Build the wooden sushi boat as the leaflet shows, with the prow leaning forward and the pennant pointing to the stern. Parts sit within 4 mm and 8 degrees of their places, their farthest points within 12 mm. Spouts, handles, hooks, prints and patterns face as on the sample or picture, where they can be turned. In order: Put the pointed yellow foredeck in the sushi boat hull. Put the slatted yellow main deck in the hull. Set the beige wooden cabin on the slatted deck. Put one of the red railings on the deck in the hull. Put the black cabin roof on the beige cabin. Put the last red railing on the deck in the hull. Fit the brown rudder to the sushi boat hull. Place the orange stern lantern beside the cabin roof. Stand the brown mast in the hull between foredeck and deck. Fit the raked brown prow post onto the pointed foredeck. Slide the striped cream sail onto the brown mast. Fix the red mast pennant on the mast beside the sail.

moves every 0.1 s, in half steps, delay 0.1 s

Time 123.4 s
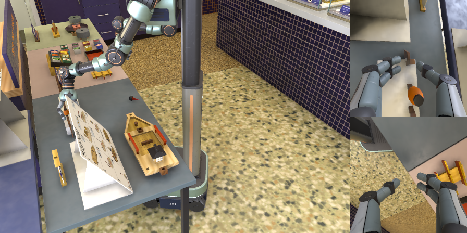C536 R411712708501600499400501509035t500473645i512525646m488525646e489659702 L357732567499585447407481470031t500525646i512476647m488476647e428648584

L502528479t500498499i500502499m500502499
L501520486t500492498i500506498m500506498
L502512491t500497499i500502499m500502500
L503510495t500493498i500505499m500504500
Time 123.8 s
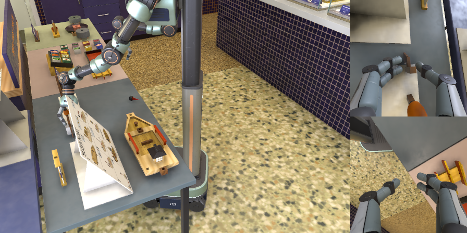C536 R411712708500600499400500509035t500473645i512525646m488525646e489659702 L357736564499585448407481470022t500520644i512480646m488482644e424646583

Lt500488496i500510497m500508499
Lt500480492i500516495m500513497
Lt500481492i500516495m500513497
Lt500484493i500512496m500512497
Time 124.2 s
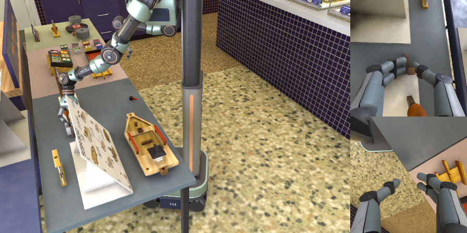C536 R410712708501600499400501509035t500473645i512525646m488525646e489659702 L356737563500585448406481470005t500511642i512491642m488488643e424646583

Lm500513496
Lt500485493i500509497m500513496
Lt500484492m500513496
Lt500483492
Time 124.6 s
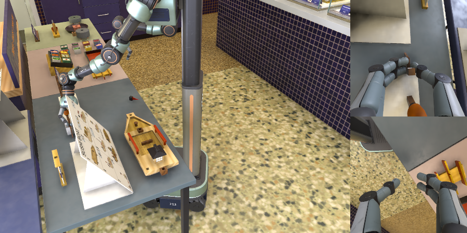C536 R411712708500600499400501509035t500473645i512525646m488525646e489659702 L357737563499585448407481470004t500512643i512493642m488489643e424646583

hold
hold
L502500500t500486494i500505499m500510497
L502498498t500495498i500502500m500504499
L504498497508498499500t500501500i500499500m500499500
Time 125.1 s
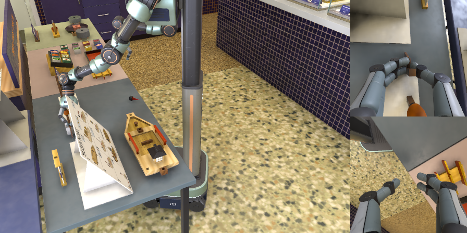C536 R411712708501600499400501509035t500473645i512525646m488525646e489659702 L356737563500585448407481470003t500511643i512493643m488489644e424646583

L504498497516496499500t500502500i500498500m500498500
L503498495524496498500t500503500i500496500m500497500
L501496496528496497500t500504499i500495500m500496500
L501496496532496496500i500496500
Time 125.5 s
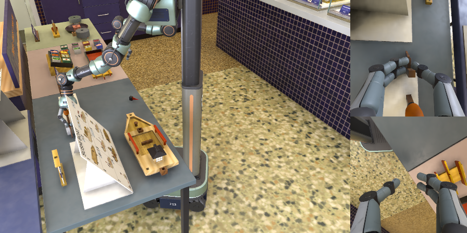C536 R411712708501600499400501509035t500473645i512525646m488525646e489659702 L357737563502591459407487466008t500514644i512491643m488487644e426648578

L501496496534496498500t500504501i500493502m500496501
L499496494534496498500t500505502i500492503m500496502
L499496496532496496500t500505502i500492503m500495502
L501496496528496497500t500504501i500494502
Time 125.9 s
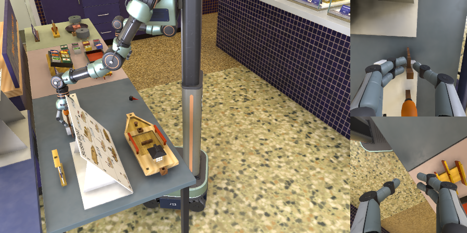C536 R411712708501600499400501509035t500473645i512525646m488525646e490659702 L356737563505598481408497461019t500519644i512484645m488482645e426648570

L502496498522496498500t500503501i500496501m500497501
L502496498512498500500i500497501m500498501
hold
L502498500
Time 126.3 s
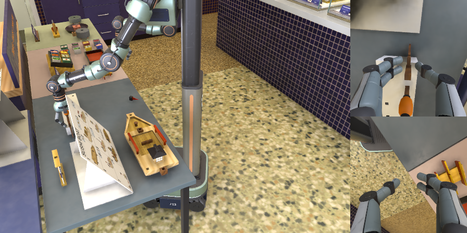C536 R411712708501600500400501509035t500473645i512525646m488525646e490659702 L356736563507600494409504459027t500523645i512479646m488479646e426648566

hold
hold
L502500500502500500500
L502500498504500501500
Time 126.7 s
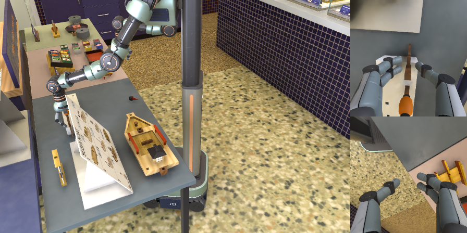C536 R411712708501600499400501509035t500473645i512525646m488525646e489659702 L356737563507600495409504459027t500523645i512478646m488478647e426647566

L503500495506502501500
L504502497506502501500
hold
L502498500502500502500
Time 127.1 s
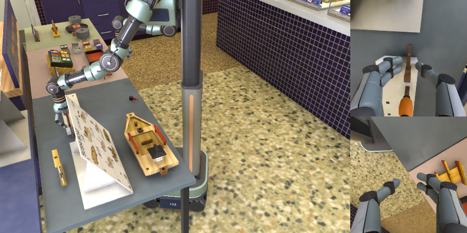C536 R411712708501600500400501509035t500473645i512525646m488525646e489659702 L356737562506600498408505460027t500523645i512478646m488478647e426647565

hold
Lt500495500i500505500m500505500
hold
Lt500495500m500505500
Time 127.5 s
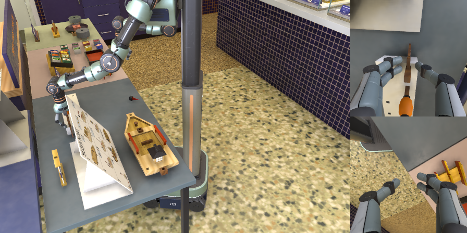C536 R411712708501600499400501509035t500473645i512525646m488525646e489659702 L356737562506600499408505460021t500520645i512481647m488481647e426647565

Lt500495500i500505500m500505500
Lt500495500i500505500m500505500
Lt500495500i500505500m500505500
Lt500495500i500505500m500505500
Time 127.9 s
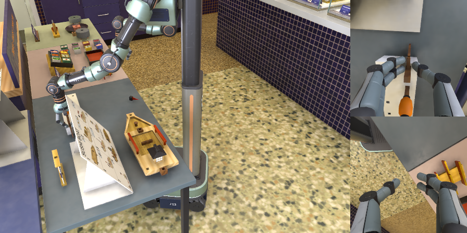C536 R411712708501600499400501509035t500473645i512525646m488525646e489659702 L356737562506600499408505460011t500514645i512486647m488487647e426647565

Lt500495500i500505500m500505500
Lt500495500i500505500m500501500
Lt500501500i500505500
Lt500491496i500506497m500508497
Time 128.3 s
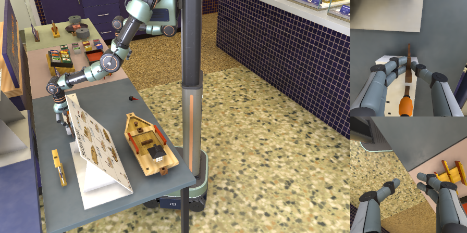C536 R411712708501600499400501509035t500473645i512525646m488525646e489659702 L356737562506600499408505460006t500512646i512490647m488488647e426647565

Lt500483491i500513494m500516493
Lt500475486i500517490m500521490
Lm500519491
Li500517491m500520491
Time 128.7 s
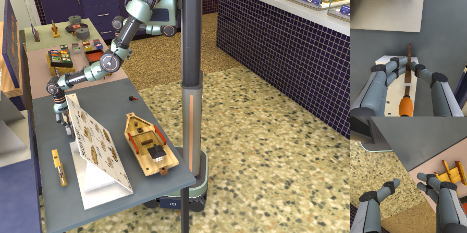C536 R411712708501600499400501509035t500473645i512525646m488525646e489659702 L356737562506600499408505460002t500510645i512491646m488489647e426647565

Li500517492
hold
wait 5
L502488500
L504478499
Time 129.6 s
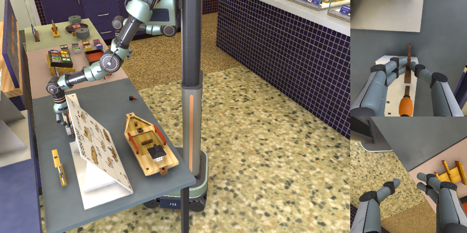C536 R411712708501600499400501509035t500473645i512525646m488525646e489659702 L356737562506600499408505460002t500510645i512491646m488489647e427648565

L504466499
L502458500
L495448497500502498500
L491440496499506496500
